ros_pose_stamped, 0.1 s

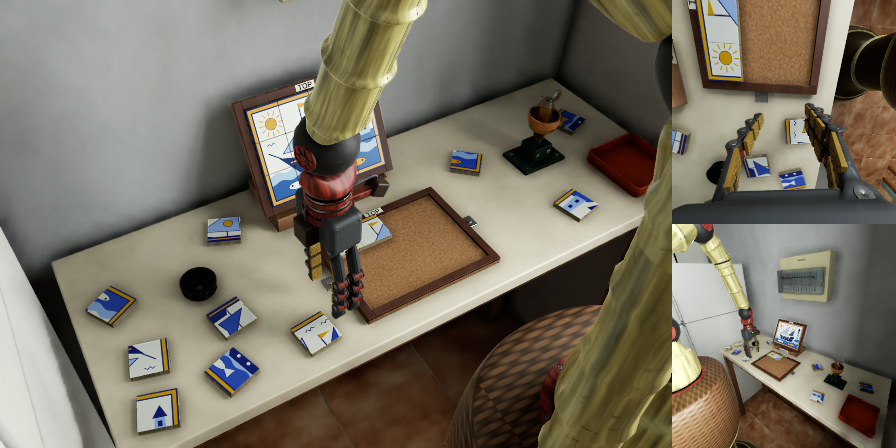R 438 157 878, 1 -1 -100, -99 -17 0, 68. Camera -140 424 1663, 63 -30 -72, -43 -90 0
pose: {position: {x: 0.4379, y: 0.1575, z: 0.8783}, orientation: {x: 0.764, y: -0.645, z: 0.005, w: 0.002}}
gripper: {position: 0.0677}

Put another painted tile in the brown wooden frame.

pose: {position: {x: 0.4087, y: 0.1887, z: 0.8697}, orientation: {x: 0.771, y: -0.637, z: -0.001, w: 0.002}}
